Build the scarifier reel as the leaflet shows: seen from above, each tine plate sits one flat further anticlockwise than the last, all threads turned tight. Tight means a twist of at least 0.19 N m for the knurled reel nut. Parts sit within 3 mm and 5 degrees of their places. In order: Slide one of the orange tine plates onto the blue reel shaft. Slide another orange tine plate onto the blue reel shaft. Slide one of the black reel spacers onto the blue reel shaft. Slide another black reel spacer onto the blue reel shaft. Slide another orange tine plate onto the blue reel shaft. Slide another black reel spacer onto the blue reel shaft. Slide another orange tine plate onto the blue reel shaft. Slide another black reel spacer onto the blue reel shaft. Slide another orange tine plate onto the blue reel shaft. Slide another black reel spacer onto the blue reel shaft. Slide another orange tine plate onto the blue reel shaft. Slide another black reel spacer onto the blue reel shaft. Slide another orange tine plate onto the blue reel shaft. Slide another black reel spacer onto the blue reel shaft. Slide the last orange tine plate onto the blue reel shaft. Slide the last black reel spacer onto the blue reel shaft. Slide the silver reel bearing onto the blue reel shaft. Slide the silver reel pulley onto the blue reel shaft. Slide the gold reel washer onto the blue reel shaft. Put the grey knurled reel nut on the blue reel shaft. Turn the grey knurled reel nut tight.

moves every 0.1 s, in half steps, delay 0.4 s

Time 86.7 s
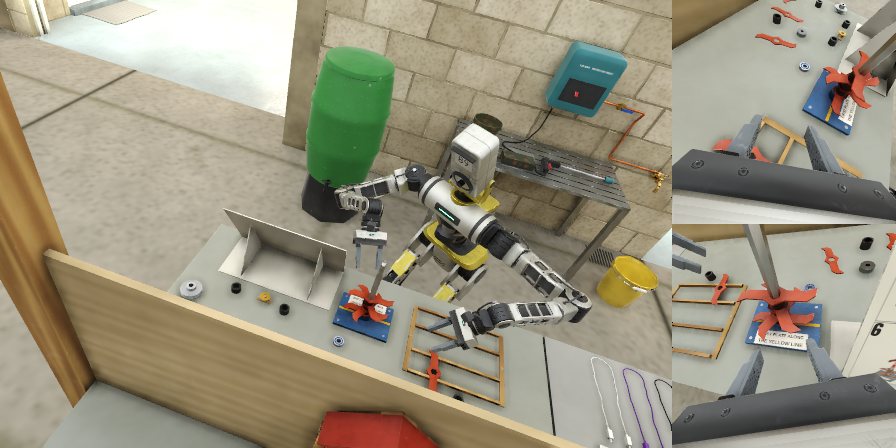C542 R581764488505568427400500493060e564766587 L628764420427568497496500600060e736730445

L555532425497510499500e482494495
L546538438500510500500
L534542453
L519544474499502498500
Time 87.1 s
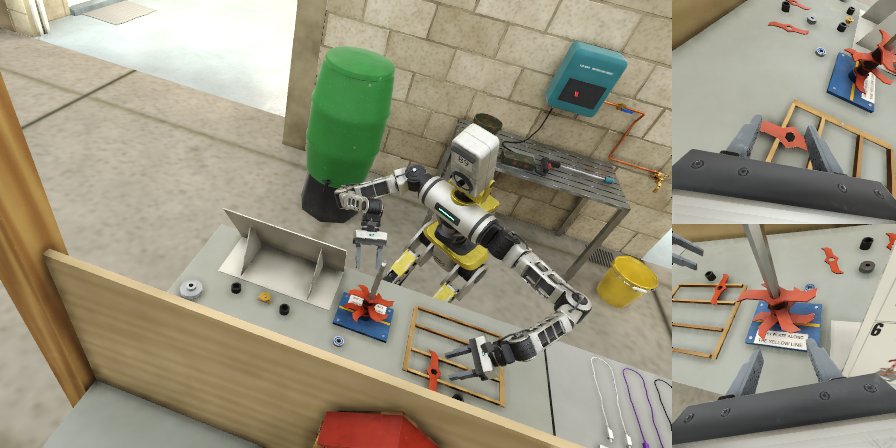C542 R581764488505568427400500494060e564766587 L641771403427568504505499600060e738733446

L506532491
L502516499
L502506499
hold
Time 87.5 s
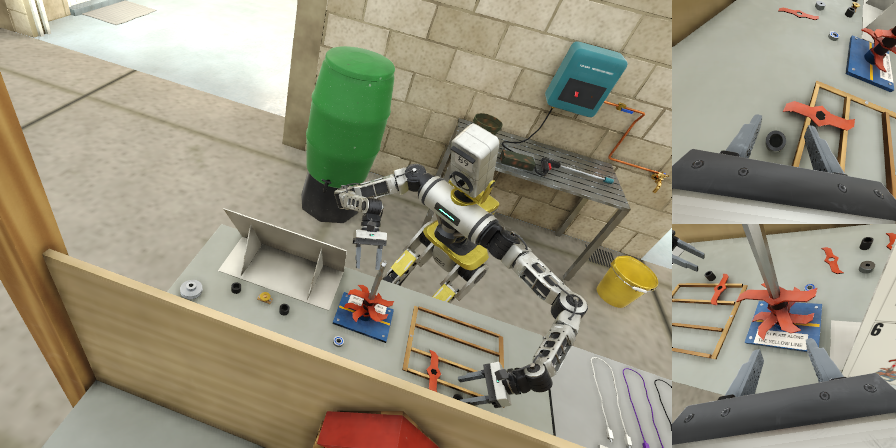C542 R581764488505568427400500494060e564766587 L650780390427568508510499599060e734733444

hold
L500508500
L500520500
L502530499
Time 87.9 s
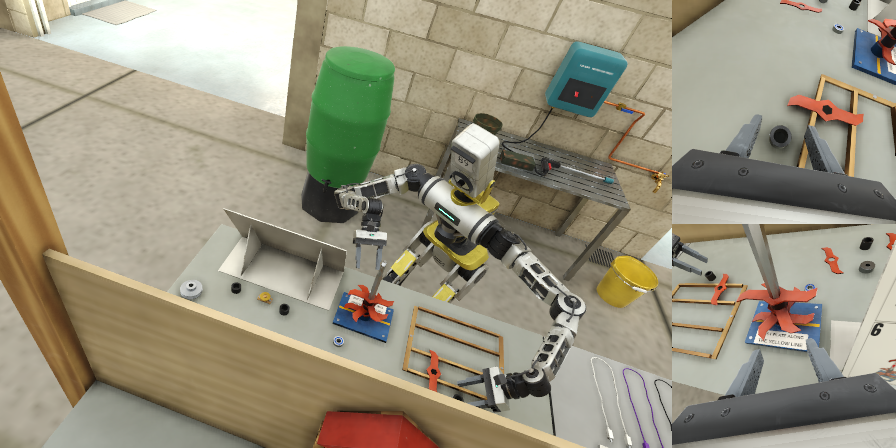C542 R581764488505568427400500493060e564766587 L651783390427568508510500599060e733733443

L503534501
L503530501
L500520500
hold
